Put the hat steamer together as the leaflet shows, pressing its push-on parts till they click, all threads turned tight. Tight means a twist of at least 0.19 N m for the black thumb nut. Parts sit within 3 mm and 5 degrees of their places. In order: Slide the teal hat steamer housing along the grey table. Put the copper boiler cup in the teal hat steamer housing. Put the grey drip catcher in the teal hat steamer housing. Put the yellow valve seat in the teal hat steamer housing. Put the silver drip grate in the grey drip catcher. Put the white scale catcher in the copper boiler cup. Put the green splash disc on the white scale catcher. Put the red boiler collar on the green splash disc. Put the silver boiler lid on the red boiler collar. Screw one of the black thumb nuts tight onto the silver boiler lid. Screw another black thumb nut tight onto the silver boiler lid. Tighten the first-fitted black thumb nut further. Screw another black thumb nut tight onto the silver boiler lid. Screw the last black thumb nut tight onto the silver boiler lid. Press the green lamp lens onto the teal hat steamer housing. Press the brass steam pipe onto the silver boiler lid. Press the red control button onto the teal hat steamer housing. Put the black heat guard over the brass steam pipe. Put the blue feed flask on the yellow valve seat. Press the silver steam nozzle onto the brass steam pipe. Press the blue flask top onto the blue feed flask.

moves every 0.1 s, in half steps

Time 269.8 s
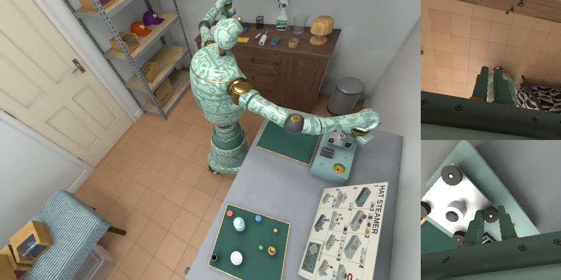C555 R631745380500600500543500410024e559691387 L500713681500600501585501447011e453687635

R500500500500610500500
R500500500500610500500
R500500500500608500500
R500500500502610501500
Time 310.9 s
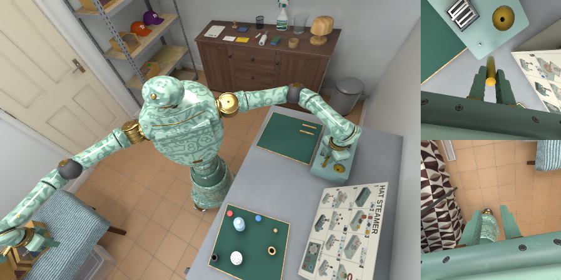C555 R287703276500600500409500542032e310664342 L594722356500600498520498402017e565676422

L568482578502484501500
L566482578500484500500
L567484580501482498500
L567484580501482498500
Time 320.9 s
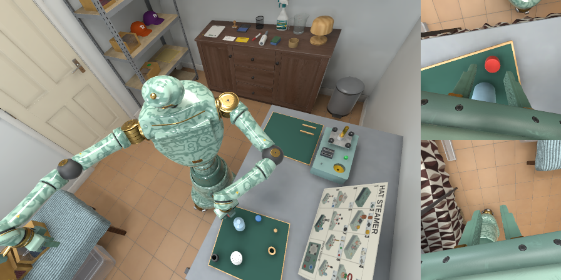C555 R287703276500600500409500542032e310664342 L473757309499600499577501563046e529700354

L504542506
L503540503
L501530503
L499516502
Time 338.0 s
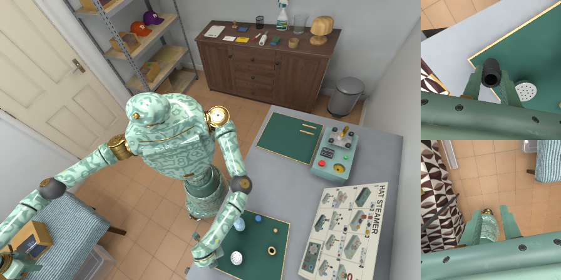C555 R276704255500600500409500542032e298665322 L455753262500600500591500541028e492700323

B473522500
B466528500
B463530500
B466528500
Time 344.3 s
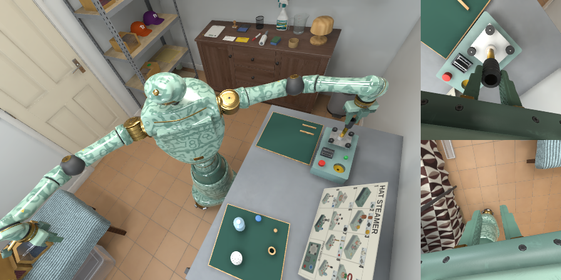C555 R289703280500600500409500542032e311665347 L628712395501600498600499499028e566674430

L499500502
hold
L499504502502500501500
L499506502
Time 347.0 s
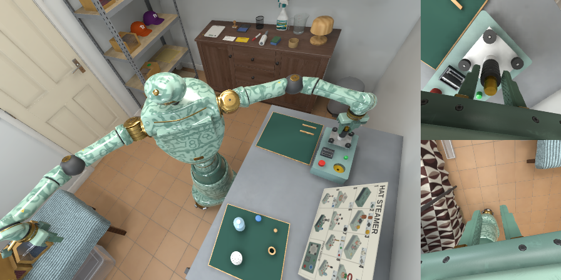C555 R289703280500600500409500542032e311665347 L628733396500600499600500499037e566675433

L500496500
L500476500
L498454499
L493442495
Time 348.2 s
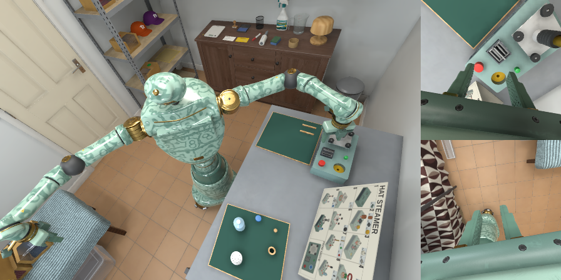C555 R289703280500600500409500542032e311664347 L598717374501600500600499504056e564671438

L407500436499496502504
L406502437499496502500
L407502436499496502505
L409502436499494502500
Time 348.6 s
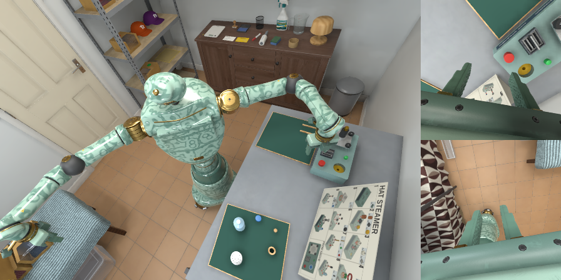C555 R289703280500600500409500542032e311664347 L579717360501600500600499508065e566673432

L411504437499494502505
L408506438499496502500
L410506439499496502500
L411506437499496502500
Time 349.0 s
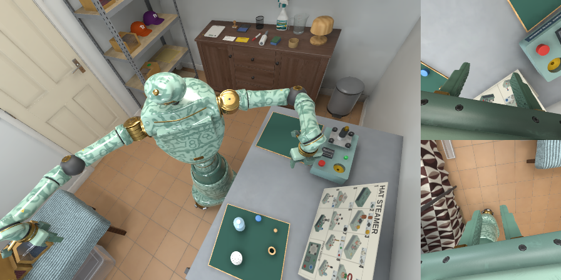C555 R289703280500600500409500542032e311664347 L559718346501600499599499512070e567680418

L411508437500496500500e491522419
L410508439500496500500
L410508439499494502500
L412512440
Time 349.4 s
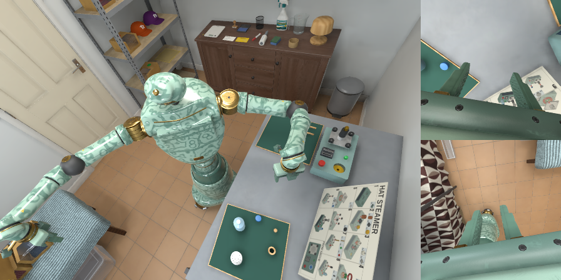C555 R289703280500600500409500542032e311664347 L539720332500600500599500515070e564685400

L412512440500496500500
L412514440500494500500
L410516439
L412516440497496501500
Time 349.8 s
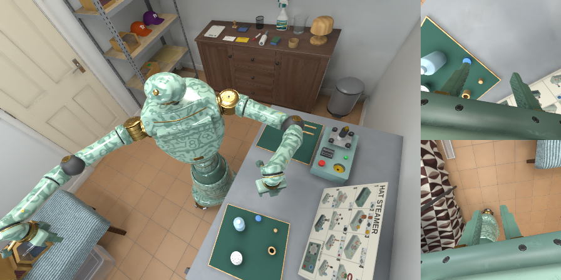C555 R289703280500600500409500542032e311664347 L520724319500600500598500518070e555687381

L414516440497494501500e446516425
L412516440e437518426
L412516440500496500500e430516427
L412516440498496499500
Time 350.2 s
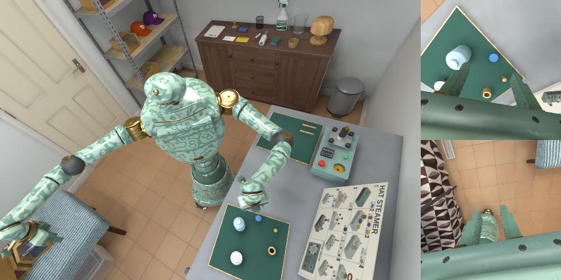C555 R289703280500600500409500542032e311664347 L501727305501600501598499522070e542690364

L416520441497496501500
L427522450497496501500
L444526461497496501500
L468536477
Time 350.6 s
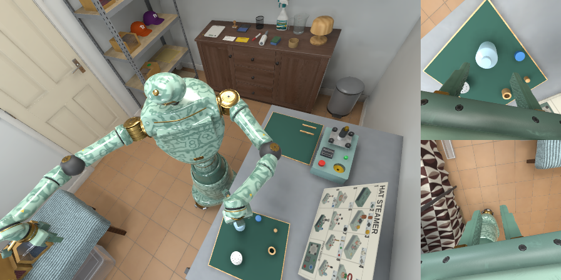C555 R289703280500600500409500542032e311665347 L486733295500600500597500525070e527692354

L488542491
L500528500
L502508501
hold
hold
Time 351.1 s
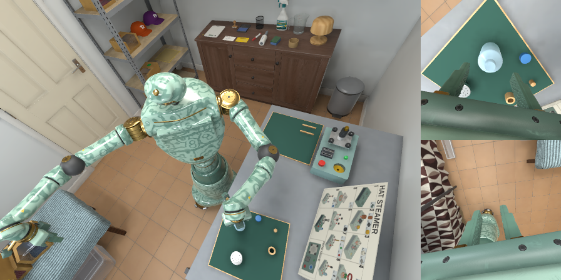C555 R289703280500600500409500542032e311665347 L485738294500600499597500525070e525696353

L499518502500500500497
L497538503
L497544503e493536508
L497544501
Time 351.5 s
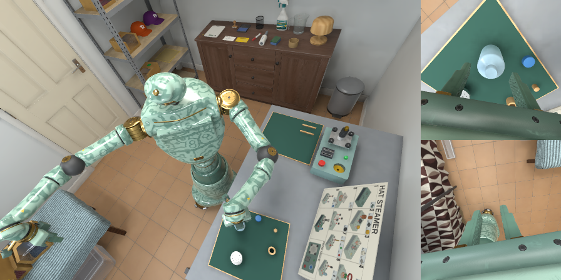C555 R289703280500600500409500542032e311665347 L485744294500600499597500525067e524700354

L499544502
L501540503
L501528503
L500516500
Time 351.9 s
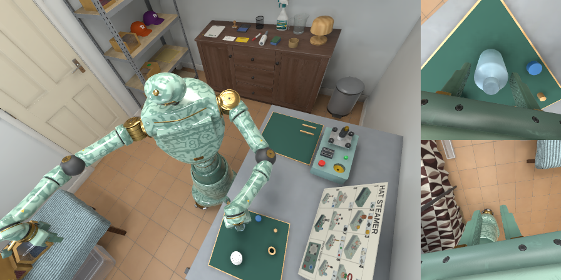C555 R289703280500600500409500542032e311665347 L485753294500600500597500525067e522706356

L500508500
hold
hold
L501498503500500500480
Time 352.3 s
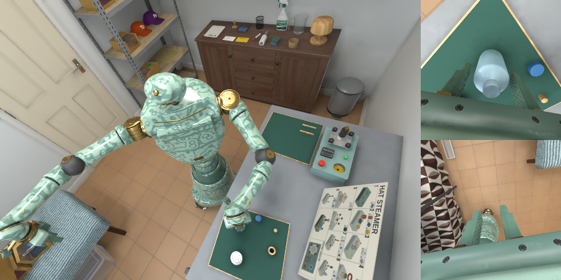C555 R289703280500600500409500542032e311665347 L485754294500600499597500525067e522706356

hold
hold
L500500500
L500500500500500500497
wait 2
L502476501
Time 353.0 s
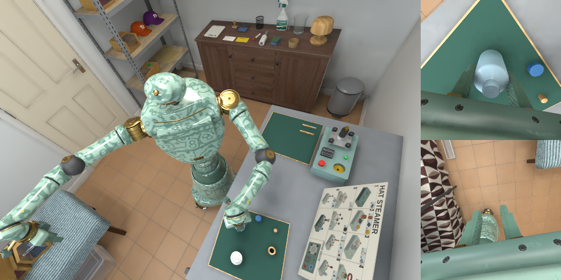C555 R289703280500600500409500542032e311665347 L485754294500600500597500525050e522706356

L505452504
L520450510498492499500
L538462519500482500500
L560474528500472500500
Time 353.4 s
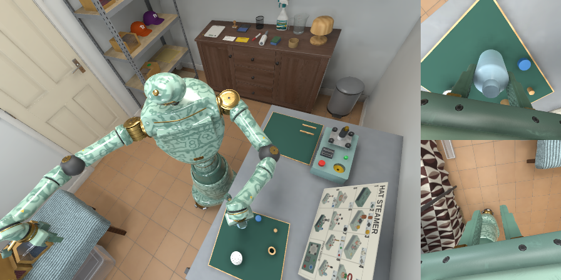C555 R289703280500600500409500542032e311665347 L489745296500600499595500531050e528701357

L579484535500466500500
L586488538502462501500
L585488540502462501500e559490551
L585488540500462500500e556490554
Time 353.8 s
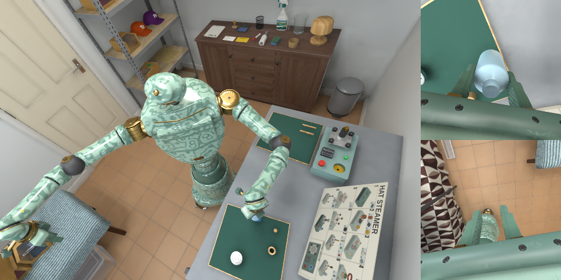C555 R289703280500600500409500542032e312665347 L507742305500600499583500556050e542698367

L585488540500462500500e553486555
L583488539502464501500e548484553
L583488539502464501500
L586488538501462498500
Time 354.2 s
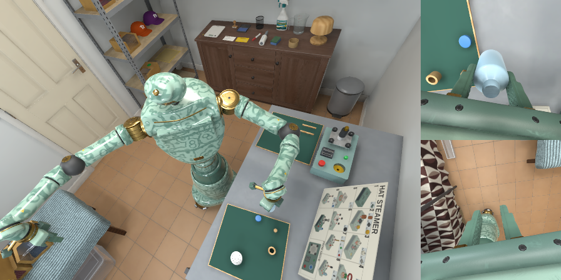C555 R289703280500600500409500542032e311665347 L525739313500600499564501577050e553694379

L585488540501462498500
L583488539500464500500
L583488539500464500500
L585488540502462501500
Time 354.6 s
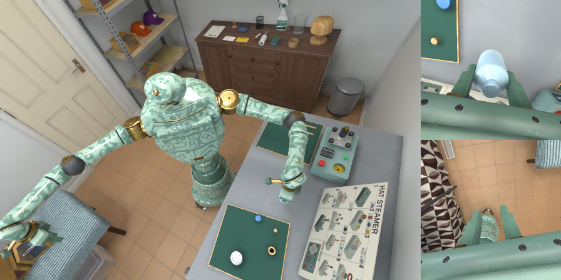C555 R289703280500600500409500542032e311665347 L544737322500600499539501592050e560690392

L586488538502462501500
L584486537500462500500
L583486539499462497500
L583488539501464498500
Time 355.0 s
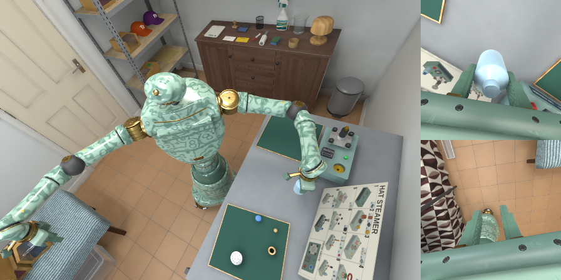C555 R289703280500600500409500542032e311665347 L563734330500600499511501599050e564686402

L585488540500464500500
L586488538500462500500
L585488540500462500500
L583488539500462500500
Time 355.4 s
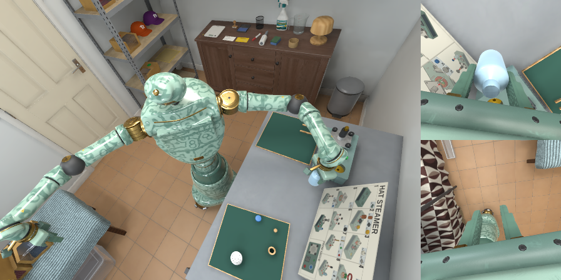C555 R289703280500600500409500542032e311665347 L581732339500600499483500599050e566683409

L583488539499462497500
L584488537499464497500
L586486538501464498500
L584486537500464500500
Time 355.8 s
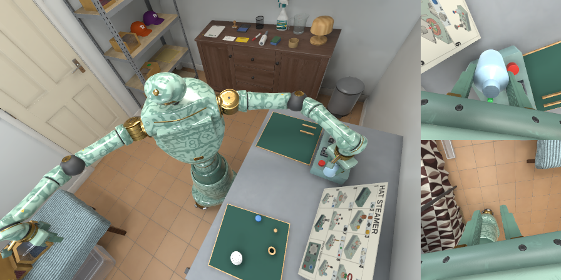C555 R289703280500600500409500542032e311665347 L600729348500600499456501590050e566682411

L579490535500464500500
L560502528501472498500
L540514518501482498500
L522530511499492497500
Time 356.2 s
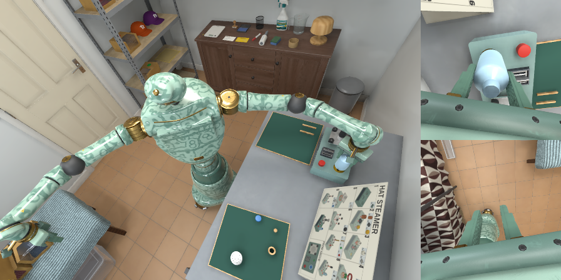C555 R289703280500600500409500542032e311665347 L613730354500600499438500578050e565682408

L509538504
L502526501501500498500
hold
hold
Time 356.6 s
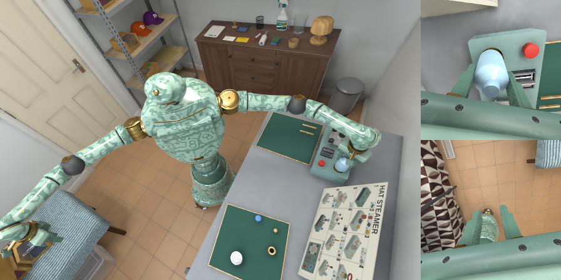C555 R289703280500600500409500542032e311665347 L615735354501600499437501577050e565683408

hold
L497502503
L496506505
L497508503
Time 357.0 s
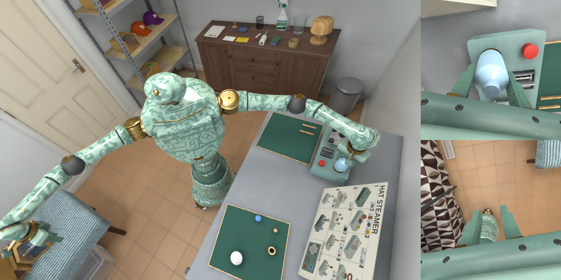C555 R289703280500600500409500542032e311665347 L614736355501600499437501577050e566684409

L499508502
L500508500
L500508500
L499506502
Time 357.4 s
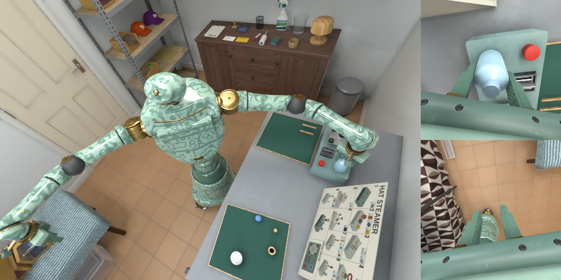C555 R289703280500600500409500542032e311665347 L614738355501600499437501577050e566684409

hold
hold
L500498500
L500500500
L500508500
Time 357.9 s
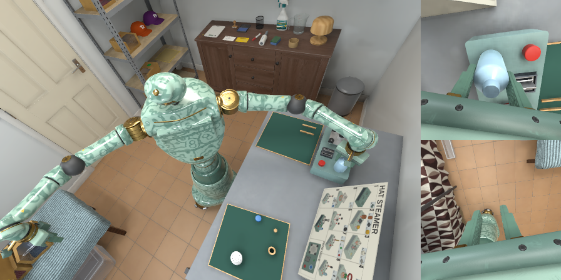C555 R289703280500600500409500542032e311665347 L614738355501600499437501577050e566684409

L499516502
L499516502
L500510500500500500508
L500504500
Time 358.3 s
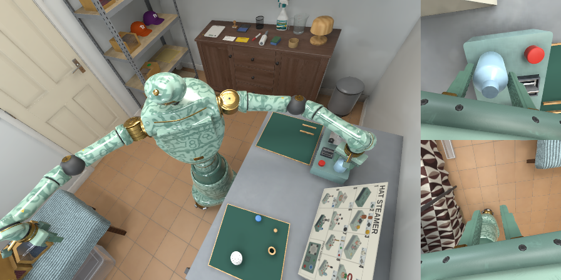C555 R289703280500600500409500542032e311665347 L614742355501600499437501577058e565685409

hold
hold
L499494502
L500472500
L500448500
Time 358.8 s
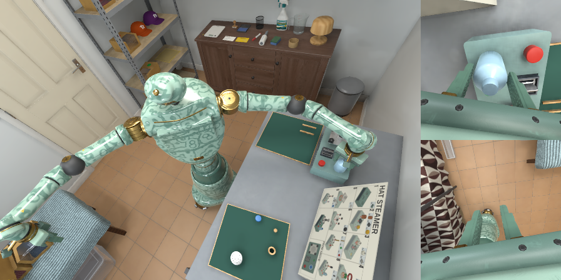C555 R289703280500600500409500542032e311665347 L614739355501600499437501577058e565685409

L500430500
L500424500
L500436500
L499454502
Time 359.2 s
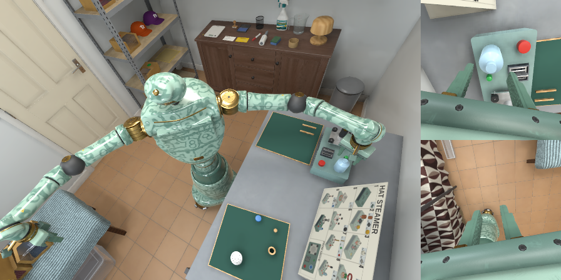C555 R289703280500600500409500542032e311665347 L614724355501600499437501577058e566681408

L500474500
hold
hold
L499500502
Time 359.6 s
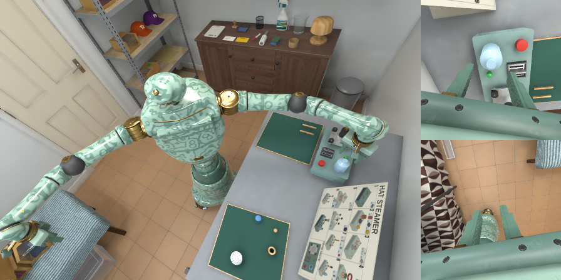C555 R289703280500600500409500542032e311665347 L614721355501600499437501577058e566680407

hold
hold
B503498500
B508494500
B513490501
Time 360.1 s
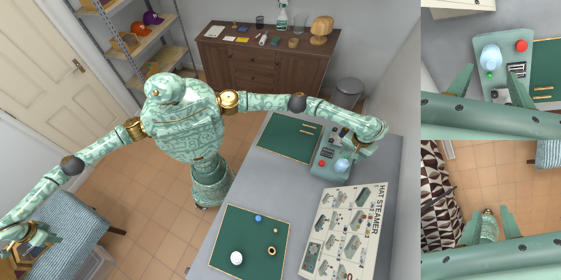C555 R288703279500600499409500542032e311665345 L614721354501600499437501577058e565680406

B518487501
B522484501
B524482501
B525482502
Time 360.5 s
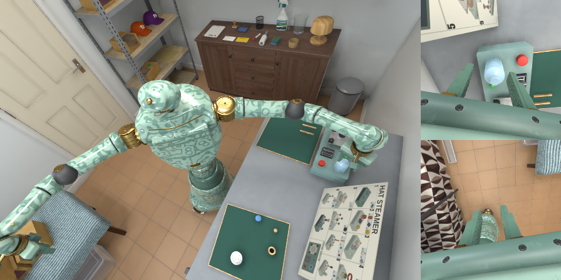C555 R284703268500600500409500541032e306665335 L609721344501600499436501577058e560680396

B525482502
B524482501
B522484501
B518487501
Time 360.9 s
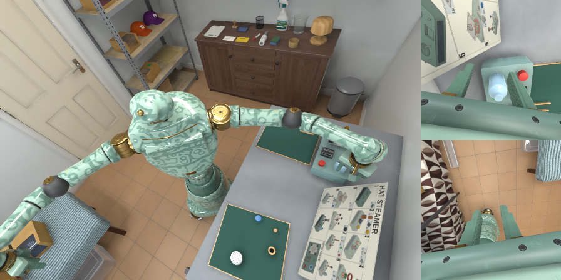C555 R279703255500600500409500541032e301665322 L603721332501600499436501577058e554680385

B514490501
B509493500
hold
hold
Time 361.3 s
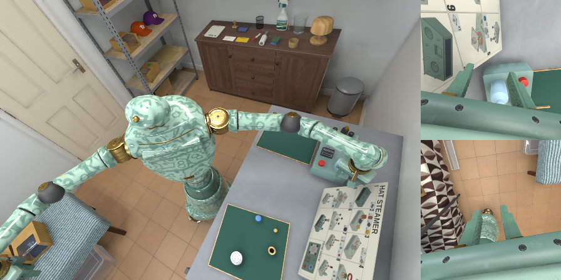C555 R277703250500600500409500541032e299665317 L601721328501600499436501577058e552680380

hold
hold
hold
hold
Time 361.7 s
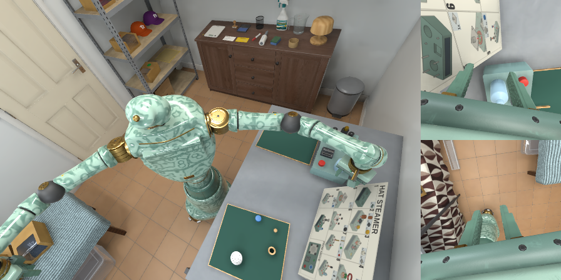C555 R277703250500600500409500541032e299665318 L601721328501600499436501577058e552680380

hold
hold
hold
L496500499500502500503
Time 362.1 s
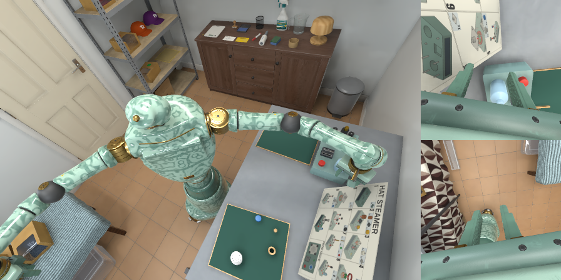C555 R277703251500600500409500541032e299665318 L601721328501600499436501577058e552680380

L473504487500510500500
L448510473500520500500
L431512462500528500500
L419514455500534500504
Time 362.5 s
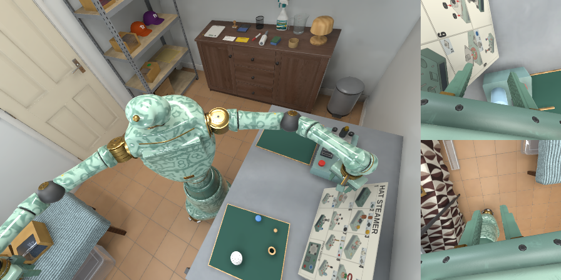C555 R277703251500600500409500541032e299665318 L592723323501600499447501585061e553681383

L415516454499536502500
L414516456501538503503
L416514456501538503500
L420514458500536500500
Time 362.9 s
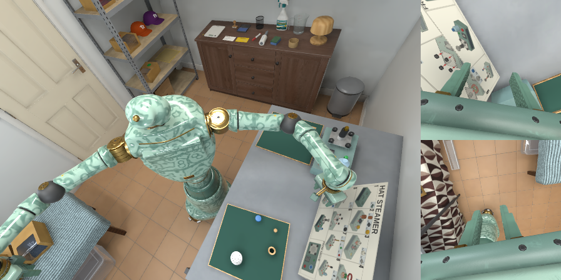C555 R277703251500600500409500541032e299665318 L573726312501600500473501596068e552683381

L424514459500536500500
L424514459499536502505
L425514460499536502500
L427512461500536500500
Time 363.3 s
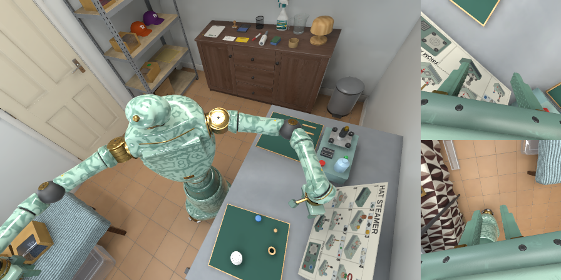C555 R277703251500600500409500541032e299665318 L557730303501600499500501600073e551686375

L425512460502534501500
L424514457501532503500
L417516454499530502500
L413516453498528499500
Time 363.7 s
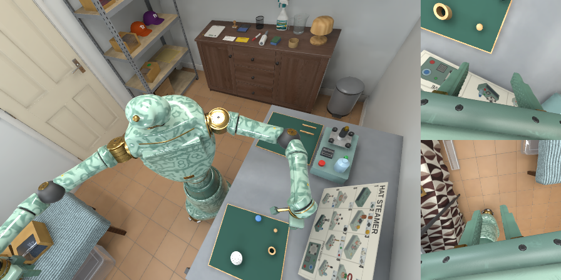C555 R277703251500600500409500541032e299665318 L539733294501600500525500597073e547689364

L411514452500528500500
L409514452500528500500
L409516452500530500500
L409516452499532502500
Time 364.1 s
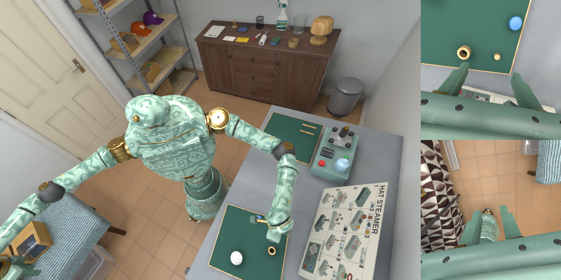C555 R277703251500600500409500541032e299665318 L520737283501600500546499589073e539692351

L409516452497534501500
L411516452497536501500
L409516452500536500500e435522440
L411514452500536500500
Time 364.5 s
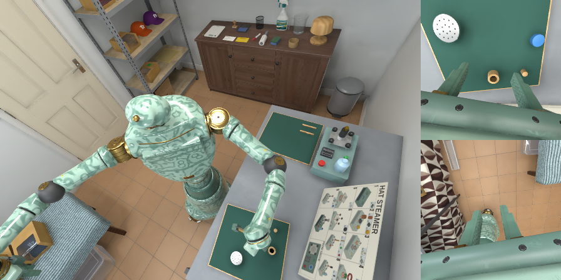C555 R277703251500600500409500541032e299665318 L500740271500600500568500574073e527696337

L411516452498536499500
L415516454497534501500
L431520462497528501500
L451526472498522499500
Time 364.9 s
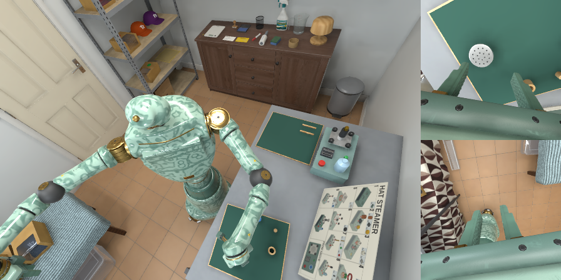C555 R277703250500600500409500541032e299665318 L482745261500600499584500554073e511699327

L474534485500512500500
L489538496
L500524500
hold
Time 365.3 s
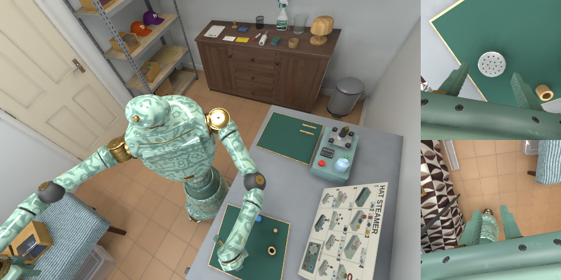C555 R277703250500600500409500541032e299665318 L478752259500600500587500550073e506702326

hold
L499498502
L499502502498500499497
L501520503
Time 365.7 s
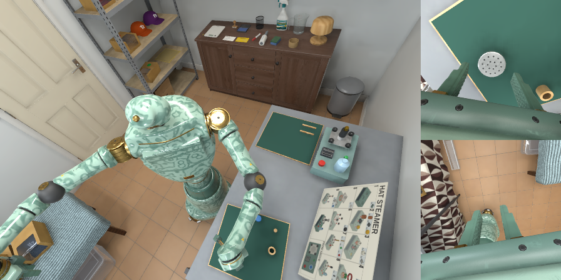C555 R277703251500600500409500541032e299665318 L478752259500600499587500550070e507703326

L500536504
L499540504
L499536502
L499524502
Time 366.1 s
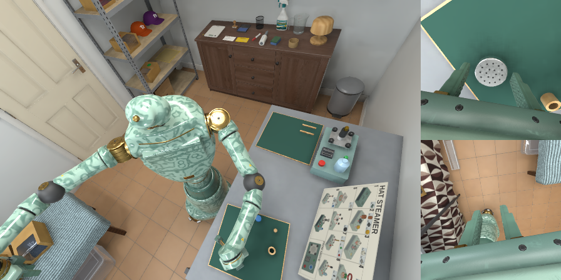C555 R277703250500600500409500541032e299665318 L478760260500600499587500550070e506707327

L499514502
hold
hold
L502498501499500502474
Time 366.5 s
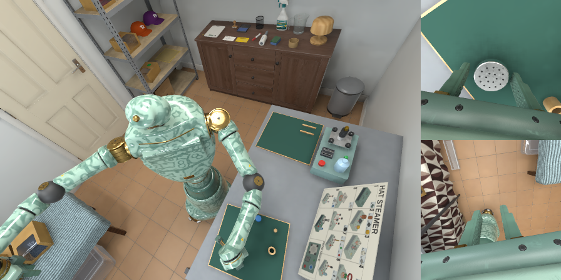C555 R277703251500600500409500541032e299665318 L478762260501600499587500550070e505707327

hold
hold
L499500502
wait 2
L499488502
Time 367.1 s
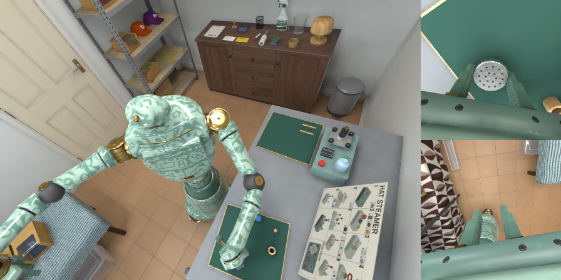C555 R277703251500600500409500541032e299665318 L478762260500600499587501550052e506708327

L499478502
L500482500
hold
hold
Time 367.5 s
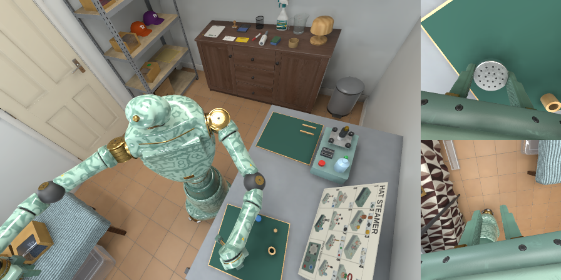C555 R277703251500600500409500541032e299665318 L478759260500600499587501550052e506706327

B499501500
B494505500
B484513500
L502496505 B473521499
